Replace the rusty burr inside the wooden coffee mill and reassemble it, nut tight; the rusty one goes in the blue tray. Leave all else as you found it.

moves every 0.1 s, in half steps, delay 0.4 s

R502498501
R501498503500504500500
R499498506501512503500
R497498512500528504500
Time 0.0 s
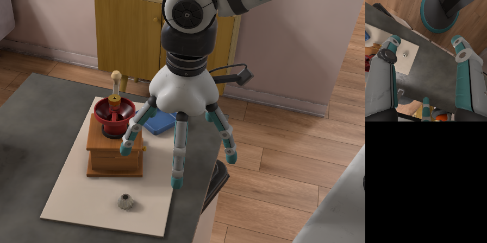C540 R509634392500600500438500421158t500410647i585472647m553573647r447573647l415472647e599527377

R491496518500544507500
R485494528499562509500
R480494537500578512500
R478494540499588513500
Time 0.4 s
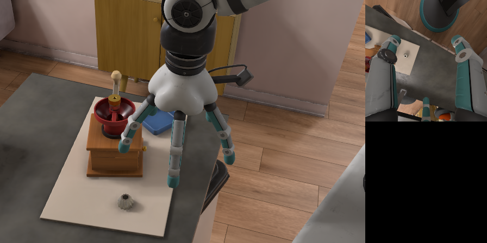C540 R508633393498600500427499431158t500410647i585472647m553573647r447573647l415472647e599527377

R478494543496592514500
R480494544495594516500
R482494545492594516500
R482492545491592518500
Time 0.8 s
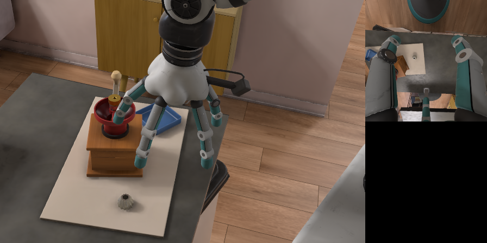C540 R503632400492600502404492474158t500410647i585472647m553573647r447573647l415472647e598527377

R482492548490592520500
R482492548488592519500
R484492549486592519500
R486494550485592521500
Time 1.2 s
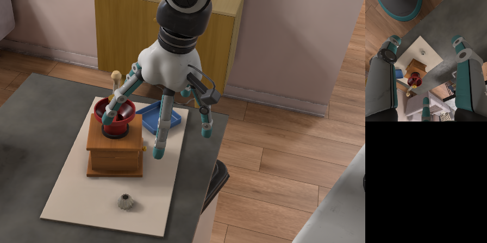C540 R497631411482598506415481549158t500410647i585472647m553573647r447573647l415472647e597527378

R488494549484590523500
R490494550484590523500
R490494550481590523500
R492494551480588525500
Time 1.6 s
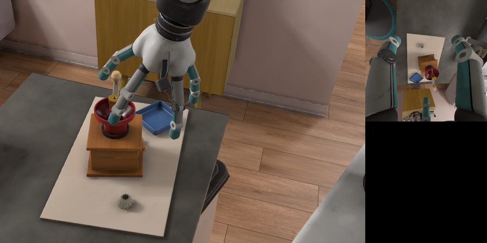C540 R493630420474596511461480590158t500410647i585472647m553573647r447573647l415472647e596527379

R492492551479588527500
R494492552478588529500
R495492553477586530500
R498494553474584531500
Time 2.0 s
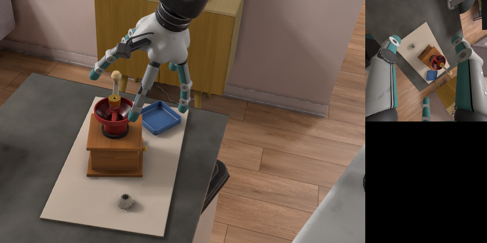C540 R490629431467593517527492596158t500410647i585472647m553573647r447573647l415472647e594528380

R498494553474582531500
R499494547478572529500
R502494539480560525500
R504496528486544519500
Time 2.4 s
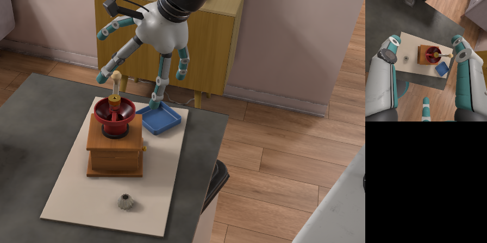C540 R488628442461589523578519560158t500410647i585472647m553573647r447573647l415472647e593528382

R505496519491528511500
R504498509496514507500
hold
R503498499500500500500
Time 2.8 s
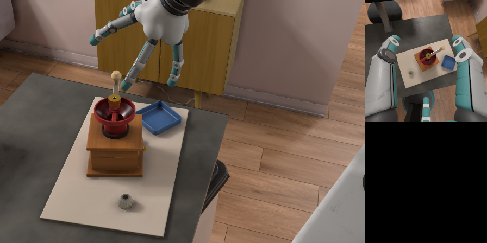C540 R488627451456585529590540516158t500410647i586472647m553573647r447573647l415472647e592528384

hold
hold
R502502501498502499500t500504500i496501500m498497500r502497500l504501500
R500508504497504498500t500507500i493502500m496494500r504494500l507502500
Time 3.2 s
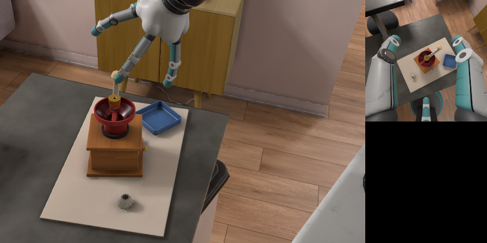C540 R488627452456585530590543510158t500410647i585472647m553573647r447573647l415472647e592528384

R493520507493508493500t500510500i491503500m494492500r506492500l509503500
R485532512487514487500t500510500i490503500m494491500r506491500l510503500
R480544518482518484500t500509500i490503500m494491500r506491500l510503500
R475552522481520481500t500507500i490504500m494491500r506491500l510504500
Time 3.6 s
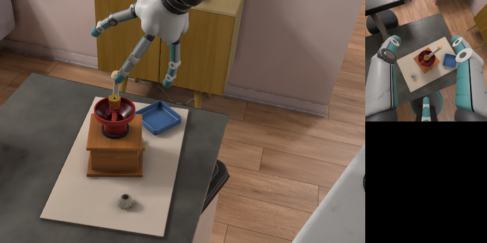C540 R487628452458586529591542507153t500415647i580474647m550568647r450568647l420474647e591528384

R475554522479522480500t500505500i490504500m493491500r507491500l510504500
R475554522478524479500t500505500i490504500m493491500r507491500l510504500
R475554522479524480500t500506500i490503500m493491500r507491500l510503500
R476556520479522480500t500507500i489503500m493491500r507491500l511503500
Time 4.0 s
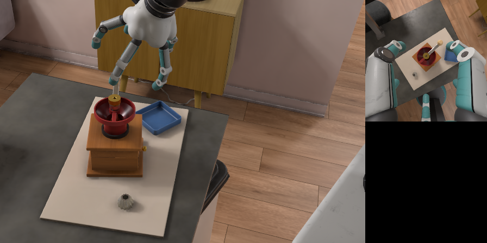C540 R483637455471593523595531492131t500426647i570477647m543559647r457559647l430477647e578532392

R477552519480520483500t500508500i489503500m493491500r507491500l511503500
R480546518482518484500t500509500i489503500m493491500r507491500l511503500
R486534515487514487500t500509500i489504500m493490500r507490500l511504500
R492522509491510492500t500509500i489504500m493490500r507490500l511504500
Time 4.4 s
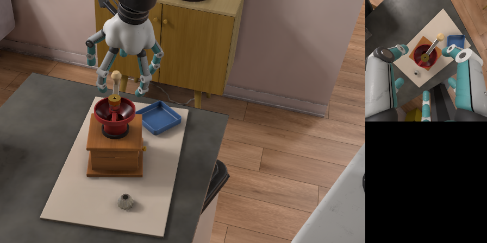C540 R477651460491599509595511470106t500434647i557482647m534547647r466547647l443482647e562542403

R497510505495506497500t500509500i489504500m493490500r507490500l511504500
Rt500510500i488504500m493490500r507490500l512504500
Rt500510500i488504500m493490500r507490500l512504500
Rt500511500i488504500m493491500r507491500l512504500
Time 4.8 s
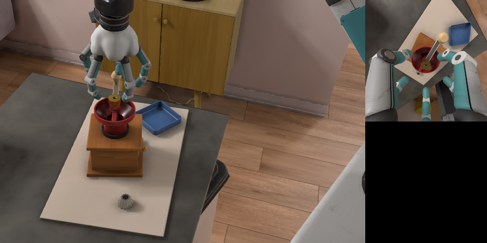C540 R473658462500600500592500461081t500444647i544486647m526537647r474536647l456486647e552552410

Rt500511499i494502499m496495499r504495499l506502499
Rt500512499i494502499m497496499r503496499l506502499
Rt500512500
R506496501t500503499i494502498m497495498r503495498l506502498
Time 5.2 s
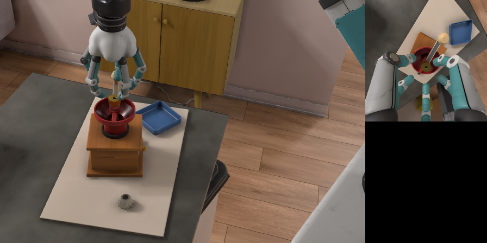C540 R473658462500600500592500460055t500457647i531490647m519526647r481526647l469490647e551553411

Rt500512495i480506491m488483491r512483491l520506491
R504496500t500501500i500500501m500500501r500500501l500500501
Rt500502501
Rt500499503
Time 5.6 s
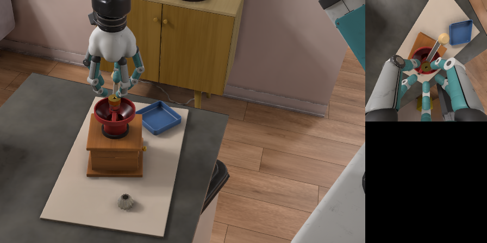C540 R473658462500600500592500460043t500468647i527492646m516523646r484523646l473492646e551553411

R504500500
R504510500i502499500m501502500r499502500l498499500
R503522502
R502532501
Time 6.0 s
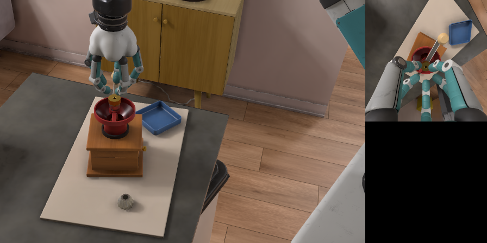C540 R474658462500600500592500460039t500471646i525492647m516522647r484522647l475492647e551553411

R502536501
R504532500
R504522500
R504510500
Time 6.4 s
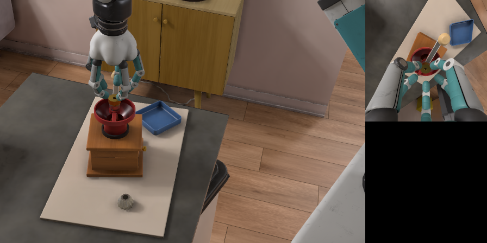C540 R473663463500600500592500460040t500472647i526491646m516523647r484523647l474491646e550555412

hold
hold
R503496499500502500500t500501500
Rt500504500i497501500m498497500r502497500l503501500
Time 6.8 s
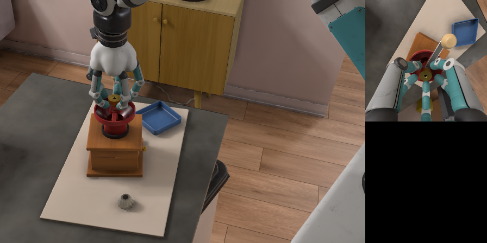C540 R474668463500600500592500460040t500472647i527491646m516523646r484523646l473491646e549557413

R502498501500502500500t500508500i493502500m496494500r504494500l507502500
Rt500508500i490503500m494492500r506492500l510503500
Ri495502500m497496500r503496500l505502500
Rt500505500i495502500m497495500r503496500l505502500
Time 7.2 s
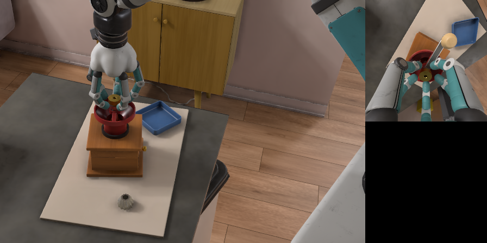C540 R474668462500600500591500460039t500473647i526491646m516523647r484523647l474491646e549557413

Rt500504498i496502498m498496498r503495497l505502497
R504502500t500509495i489504494m493490494r507489493l512504493
R504506500500496500500t500511493i486504491m491488491r509487491l515505491
R504504500500486500500i487504492m492489492
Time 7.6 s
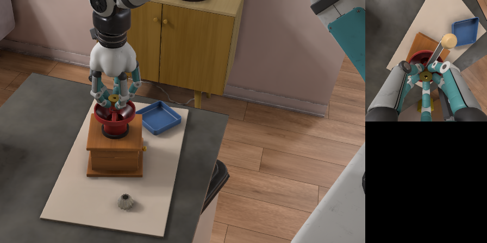C540 R473668463500600500591500459025t500480648i519494647m512517647r488518647l480493647e548557413

R504502500500476500500t500512494i486504492m491488492r510486491l516505491
R504502500500468500500t500513493i484504491m490487491r511485490l517507490
R504502500500462500500t500514492i482504489m490484489r513484488l519508488
R504502500500458500500i482502489l518510488
R504502500500458500500i482501490m493483490r515485488l518511488
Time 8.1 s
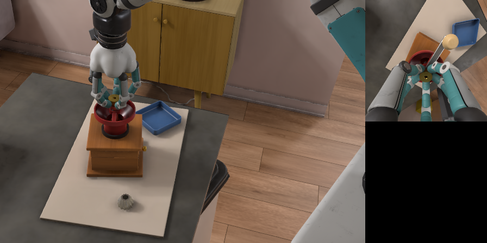C540 R473668463500600500594500465022t500481646i518495645m511515646r488516646l482493646e548557413

R504502500500472500500i482500490l517512488
R504502500500488500500
hold
Ri482503490m489485490r511483489l518508489
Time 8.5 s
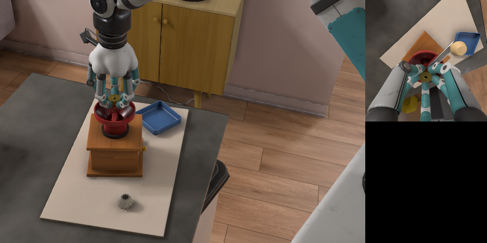C540 R473668463500600500600500492022t500481646i517496645m509516645r487515646l482492646e548557413

R504500500500496500500
R504500500500476500500i483506490m486488490r509482489l519504489
R504500500500450500500
R504498500498424499500
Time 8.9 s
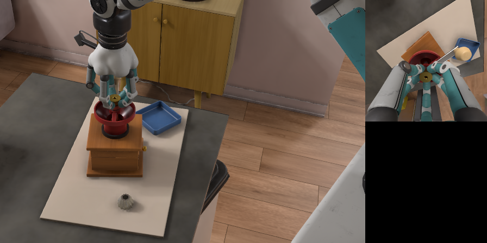C540 R473668462500600500600500500022t500481646i517493645m513513645r490517646l481496645e548557413

R504496500498404499500
R504494500500394500500
R504494500499394502500
R504494500500394500500
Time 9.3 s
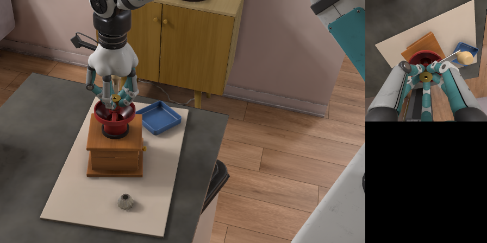C540 R473668462500600500597500525022t500481646i517493645m512514645r489516646l481495646e548557413

R504494500500394500500
R504494500500392500500
R504494500499392502500
R504494500500394500500
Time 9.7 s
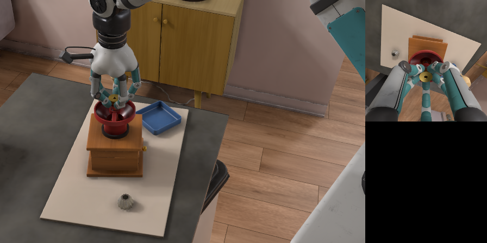C540 R473668462500600500553500585022t500481646i517494645m511515645r488516646l482493646e549557413

R504494500500394500500
R504494500500394500500
R503494502500394500500
R503494502500394500500
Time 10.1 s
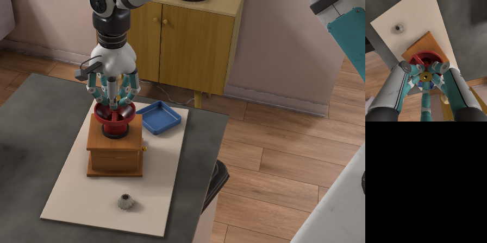C540 R473668462500600500468500595022t500481646i518495645m510515646r488516646l482493646e549557413

R503494502500392500500t500515492i482502490m489485490r512484489l518509489
R503494502500392500500
R503494502500394500500
R503494502499394502500
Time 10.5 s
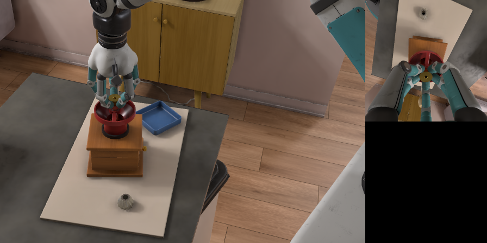C540 R473668462500600500411500545022t500481646i518495645m510515646r488516646l482493646e549557413

R503494502499394502500
R503494502502394501500
R502494501502394501500
R502494501500394500500
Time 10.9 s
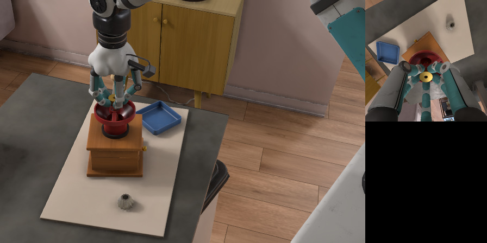C540 R474668462501600500402500478022t500481646i517494645m511515646r489516646l482494646e549557413

R502494501500394500500
R503494499500392500500
R503494499500392500500m487486489r511482488l518506489
R503494499500394500500
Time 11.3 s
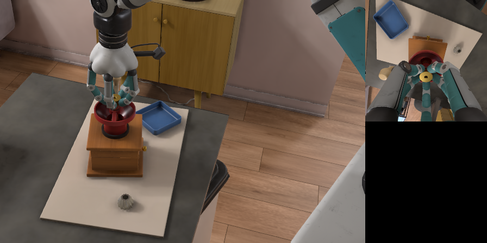C540 R474668462500600500454500411022t500481646i517494645m511515646r489516646l482494646e549557413

R504494500499398502500
R504494500499412502500
R503494499500434500500
R503494499502464501500
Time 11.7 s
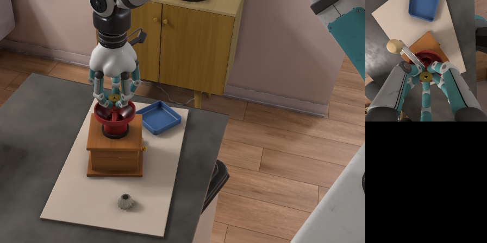C540 R474668462501600500530500405022t500481646i517494645m511515646r489516646l482494646e548557413

Rt500513493i485501492m491488491r510485490l515507491
R503494499500498500500t500510494i488500494m493490493r508488492l512506493
hold
hold
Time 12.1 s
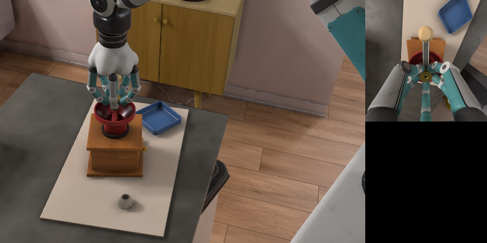C540 R473668462501600500572500430022t500481646i517494645m510515646r488516646l482493646e549557413

Rr508488493
hold
hold
R503492499
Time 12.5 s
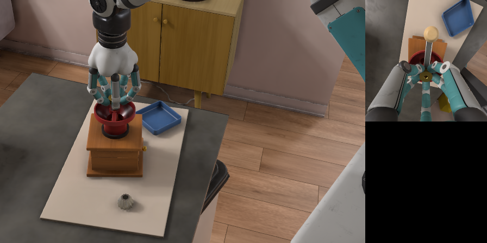C540 R473668462501600500572500431023t500481646i518494646m511515646r488516646l482494646e549557413

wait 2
R503492499499502502500t500509496i490501495m493492495r506490494l510504495
Rt500503498i496500498m497497498r502496498l504501498
Rt500499500i501500500m500501500r500501500l499500500
hold
Rm500501500r499501500
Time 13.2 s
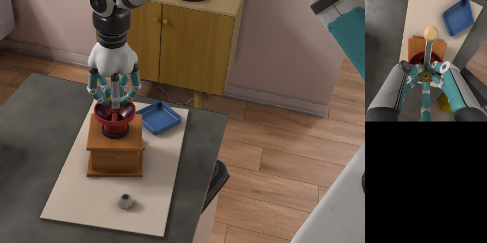C540 R473668462500600500572500430023t500481646i518494646m512515646r488516646l482494646e549557413

R504496500500504500500t500499500i500500499l499500500
R504498500500524500500t500498499i501499499m501501499r498501499l498499499
R504498500500546500500r499501500l498499500
R506500499500574500500t500499500m501501499r499501500
